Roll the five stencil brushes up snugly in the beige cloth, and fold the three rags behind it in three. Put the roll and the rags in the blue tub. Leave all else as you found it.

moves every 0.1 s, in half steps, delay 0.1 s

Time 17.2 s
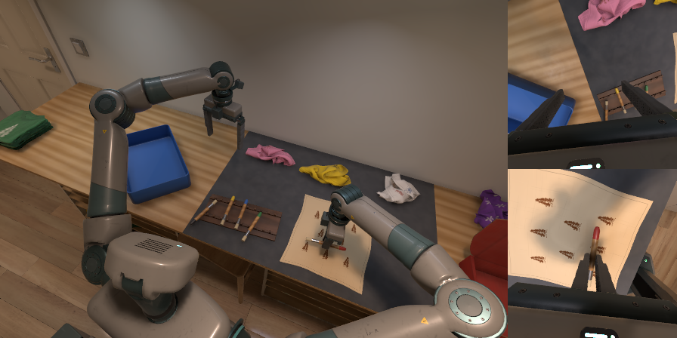C547 R571718362501600500468500405013e603633285 L478675446500600500585500448128e399622418

R509522493500508500506
R507530493
R507534493
R505536494
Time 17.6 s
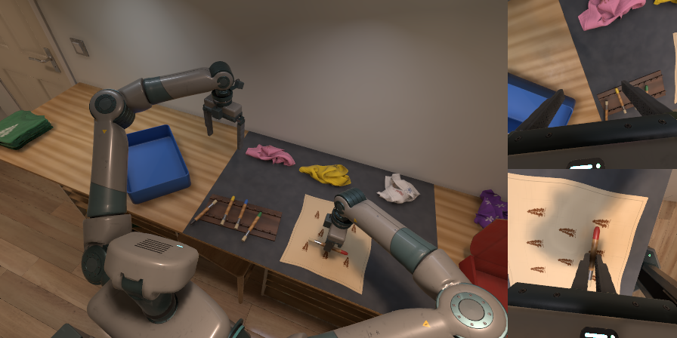C547 R573721361500600500461500408013e604635284 L478675446500600500585500448128e399622418

R505532494
R502526496e512526503
hold
hold
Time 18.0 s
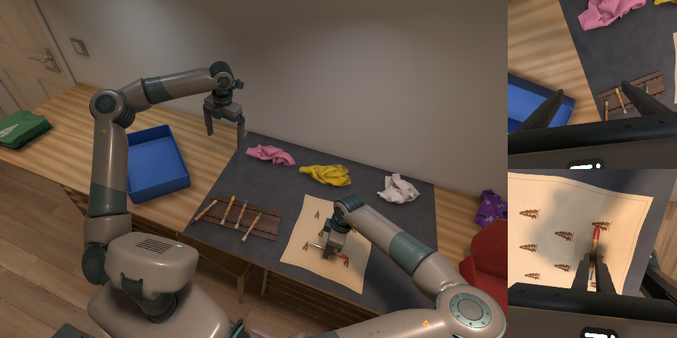C547 R574727360500600500460500408013e605638284 L478675446500600500585500448128e399622418

hold
R498500498
hold
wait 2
R498498500500500500510
